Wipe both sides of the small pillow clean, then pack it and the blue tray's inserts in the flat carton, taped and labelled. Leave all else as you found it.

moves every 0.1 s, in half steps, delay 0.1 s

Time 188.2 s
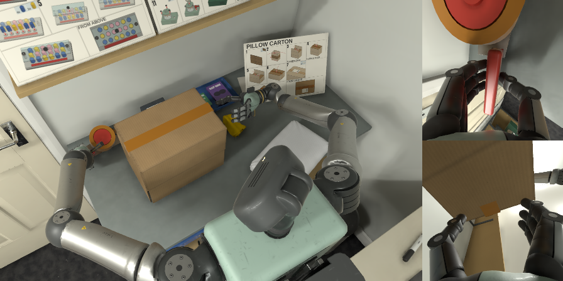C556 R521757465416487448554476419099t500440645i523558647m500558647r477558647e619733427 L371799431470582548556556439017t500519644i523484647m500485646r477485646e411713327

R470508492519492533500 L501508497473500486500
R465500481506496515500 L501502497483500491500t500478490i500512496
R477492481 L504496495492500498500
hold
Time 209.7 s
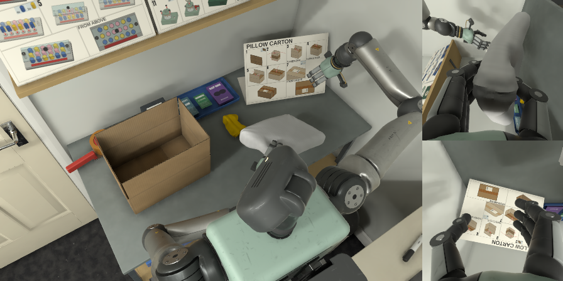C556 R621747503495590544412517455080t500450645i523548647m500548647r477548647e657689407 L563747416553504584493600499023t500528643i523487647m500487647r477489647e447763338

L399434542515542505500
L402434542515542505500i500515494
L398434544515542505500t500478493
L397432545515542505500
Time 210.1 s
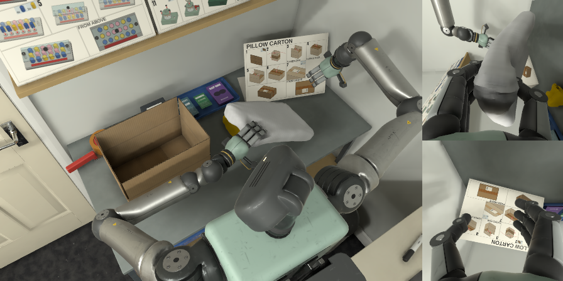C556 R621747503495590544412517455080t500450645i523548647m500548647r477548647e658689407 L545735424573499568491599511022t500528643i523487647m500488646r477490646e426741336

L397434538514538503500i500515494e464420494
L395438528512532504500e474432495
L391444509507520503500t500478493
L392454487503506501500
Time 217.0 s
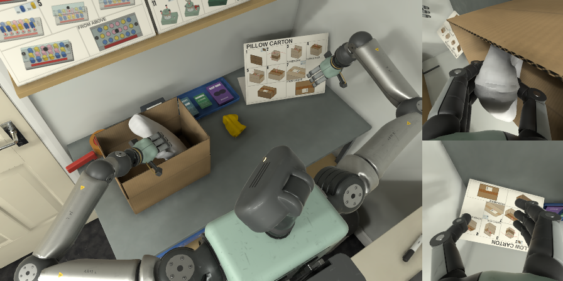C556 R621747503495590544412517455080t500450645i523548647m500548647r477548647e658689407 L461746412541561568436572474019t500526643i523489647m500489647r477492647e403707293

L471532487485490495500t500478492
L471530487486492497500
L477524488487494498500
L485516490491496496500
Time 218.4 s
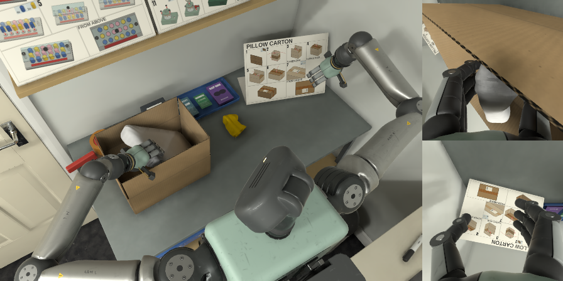C556 R621747503495590544412517455080t500450645i523548647m500548647r477547647e658689407 L453755409538569562441570459042t500533645i523473649m500473648r477475648e403707292

Lt500520499i500484498m500484498
Lt500515499i500494499m500494499r500492499
Lt500509499
hold
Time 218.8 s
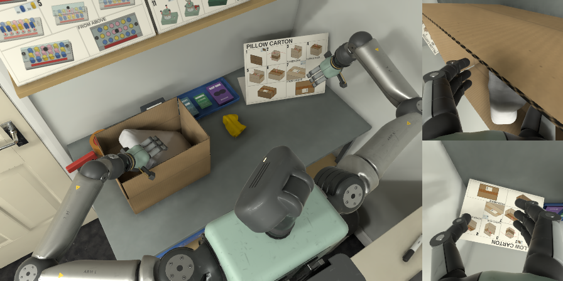C556 R621747503495590544412517455080t500450645i523548647m500548647r477548647e658689407 L453755409538569562441570459086t500556644i523451646m500452646r477452647e403707292

Lt500501500
Lt500498500
Lt500496500
Lt500494500
Lt500493501
Lt500494501
R496498498t500498500i500502500m500502500r500503500 L500496496t500494501
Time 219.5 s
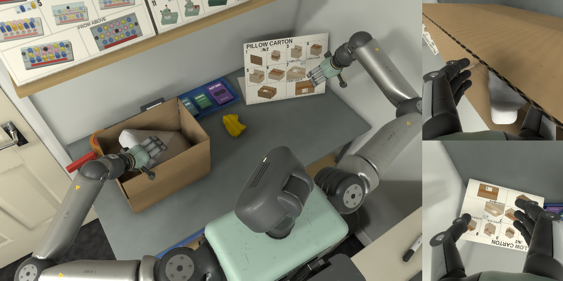C556 R621747503495590544412517455080t500450645i523548647m500548647r477548647e658689407 L453755409538569562441570459084t500553644i523451646m500452646r477452647e403707292

R479502496501500502500t500497500i500503500m500504500r500504500 L496486493t500495501
R457508495502500503500i500503500 L493470488
R425518496503502505500m500502500 L488448479499500498500t500497500
R395526495503502510500 L482430474e499468479
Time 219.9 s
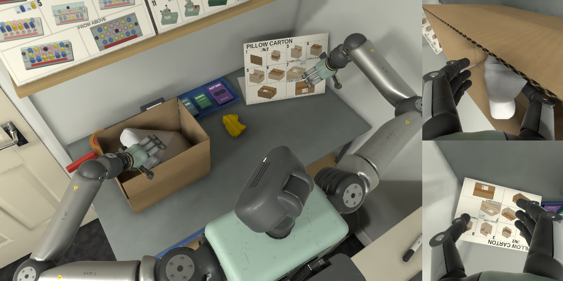C556 R615749503493589545412516456085t500448645i523550647m500551647r477551647e657689408 L452751407538569562441570459080t500549645i523451646m500452646r477452647e403706291

R375530493504502511500 L472420472500504496500
R369530492504502511500 L458418476499508491500t500501500i500498500m500498500r500498500
R368532493504500511500 L433420486499516479500t500506500i500495500m500495500r500495500
R369534495504500511500 L412424497499520468500i500496500
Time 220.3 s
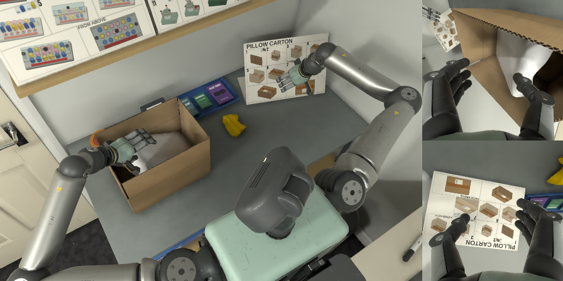C556 R587756502488587547410510458086t500447645i523551647m500551647r477551647e649686415 L445733402545567560443573461080t500548645i523451646m500451646r477451647e403700285

R371532495504502511500 L400438499494518459500i500497500
R373532494504502511500 L395450495487512454500t500503500e502462562
R372532492505500513500 L403472481474496453500e502458555
R372532492505500513500 L411488464461480451500e505460539
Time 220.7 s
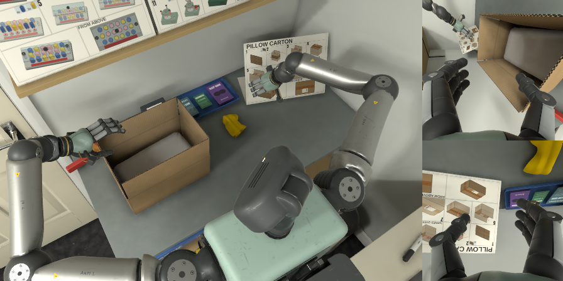C556 R559763501482585550409504460086t500447645i523551647m500551647r477551647e635684424 L423720401569552550464585461089t500553645i523447647m500447646r477447647e403695292

R370532494504502511500 L421506454451470450500e506460522
R368532493504502511500 L428520454446464453500e506466515
R369532492504500511500 L442544462443462455500e500492507
R371532495505500513500 L464564475445462454500e498520497
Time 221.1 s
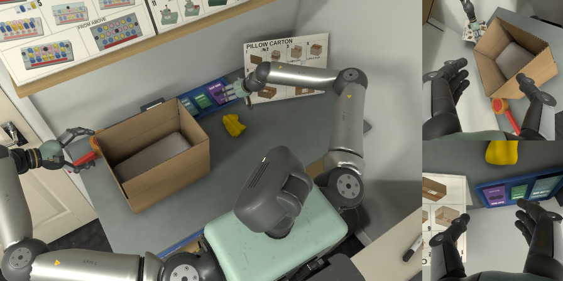C556 R526772500475581553408497461086t500447645i523551647m500551647r477551647e609686434 L405724392575543550513565425089t500554645i523447647m500447646r477447647e404688296

R371534495505502513500 L486590488444462452500e492554491
R374532496504502511500 L502604496446464456500
R371534495504502511500 L509604499449466458500
R381534499504502511500e389542494 L509586499459472466500
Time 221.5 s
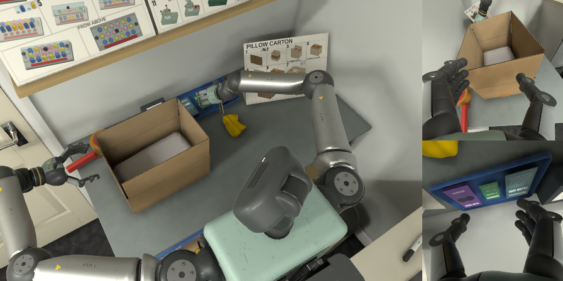C556 R501779499470578555408491462086t500447645i523551647m500551647r477551647e591692436 L403743391575539553547525415090t500554645i523447647m500447646r477447647e403698294

R401540506505500509500e398546489 L509562499471480475500
R424544517504500507500e413550482 L509534499482486485500
R449550528 L507514500
R472548535
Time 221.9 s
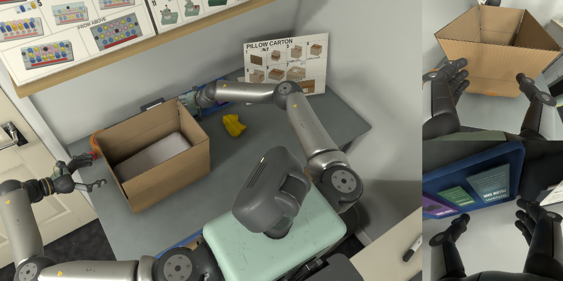C556 R478790502466575557408487463086t500447645i523551647m500551647r477551647e566704433 L404755391574537556561499421090t500554645i523447647m500447646r477447647e403708292

R487538529 L504498500500500500500
R497520518 L503498498
R502508508
hold
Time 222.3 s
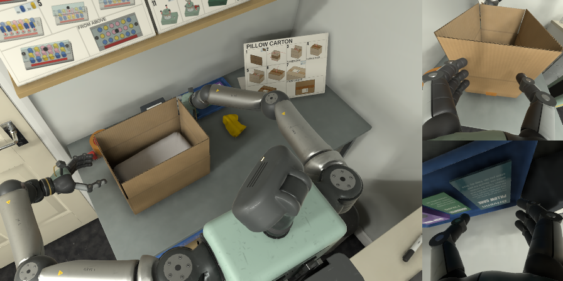C556 R476796507466574557408487463086t500447645i523551647m500551647r477551647e560710430 L403756391574537556561499421090t500554645i523447647m500447646r477447647e403708292

hold
hold
hold
hold
R505498501 L507498500
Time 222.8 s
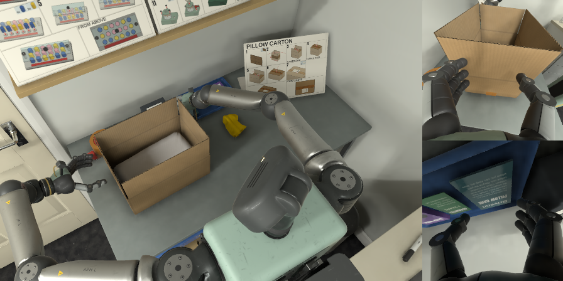C556 R476796507466574558408487463086t500447645i523551647m500551647r477551647e560710430 L403755391574537556561499421090t500554645i523447647m500447646r477447647e403708292

L507496500
hold
R504498500
L504498500
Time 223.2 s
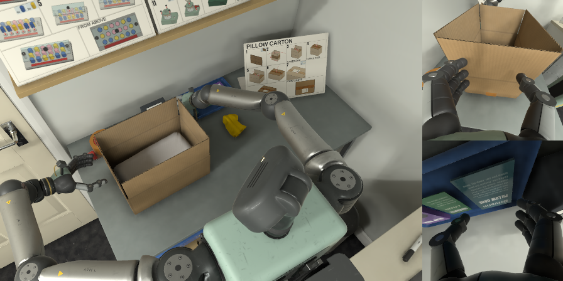C556 R476796507466574558408487463086t500447645i523551647m500551647r477551647e560710430 L404755391574537556561499421090t500554645i523447647m500447646r477447647e403708292

hold
R502506499
R499518498
R497526499
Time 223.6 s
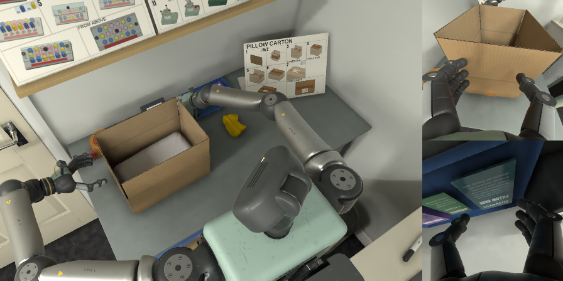C556 R476799508466574558408487463086t500447645i523551647m500551647r477551647e559712430 L404755391574537556561499421090t500554645i523447647m500447646r477447647e403708292

R497528499500498500500
R499520498
R503508498
hold
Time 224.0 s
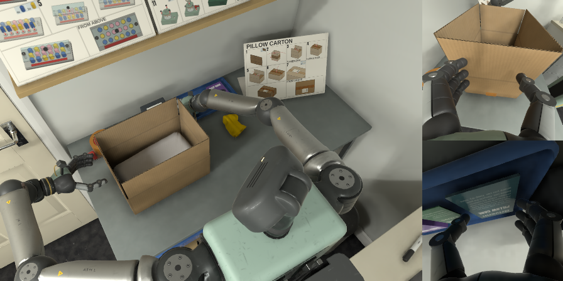C556 R475803508466574557408487462086t500447645i523551647m500551647r477551647e557716428 L404755391574537556561499421090t500554645i523447647m500447646r477447647e403708292

hold
R503498498
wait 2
R502498496
hold
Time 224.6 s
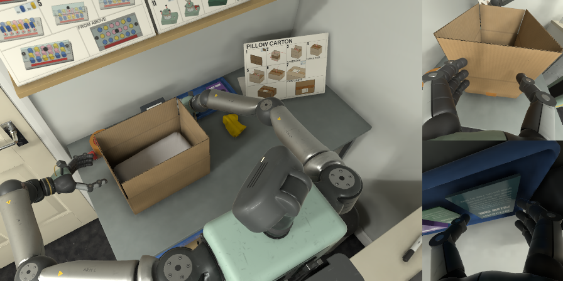C556 R475803508465574557408487462086t500447645i523551647m500551647r477551647e557716428 L404755391574537556561499421090t500554645i523447647m500447646r477447647e403708292

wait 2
R503498498
R503500498
R503502498
R503504498
R503504498
